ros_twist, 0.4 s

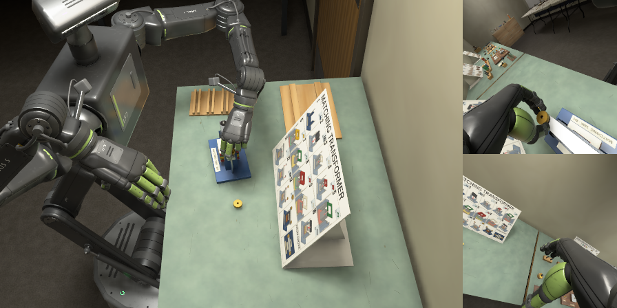R 286 -400 500, 0 0 -100, 100 0 0, 96, tips 15 -12 123, 21 106 124, 4 106 125, -13 107 122, -28 104 102. L 363 25 127, -9 -2 -100, 15 99 -3, 22, tips 15 -29 124, 24 -65 126, 6 -66 125, -10 -43 56, -22 -41 51. Base. Camera 610 -888 1234, -17 62 -77, 98 19 -6

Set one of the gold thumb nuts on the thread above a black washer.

right_twist: {linear: {x: 0.000, y: 0.000, z: 0.000}, angular: {x: 0.00, y: 0.00, z: 0.00}}
right_gripper: {position: 0.096}
right_thumb: {thumb_x: 0.000, thumb_y: 0.000, thumb_z: 0.000}
right_index: {index_x: 0.000, index_y: 0.000, index_z: 0.000}
right_middle: {middle_x: 0.000, middle_y: 0.000, middle_z: 0.000}
right_ring: {ring_x: 0.000, ring_y: 0.000, ring_z: 0.000}
right_little: {little_x: 0.000, little_y: 0.000, little_z: 0.000}
left_twist: {linear: {x: 0.000, y: 0.000, z: 0.000}, angular: {x: 0.00, y: 0.00, z: 0.00}}
left_gripper: {position: 0.045}
left_thumb: {thumb_x: 0.000, thumb_y: 0.027, thumb_z: 0.001}
left_index: {index_x: 0.001, index_y: -0.036, index_z: -0.002}
left_middle: {middle_x: 0.000, middle_y: -0.035, middle_z: 0.000}
left_ring: {ring_x: 0.000, ring_y: 0.011, ring_z: 0.008}
left_little: {little_x: -0.001, little_y: 0.005, little_z: 0.012}
cmd_vel: {linear: {x: 0.000, y: 0.000}, angular: {z: 0.000}}
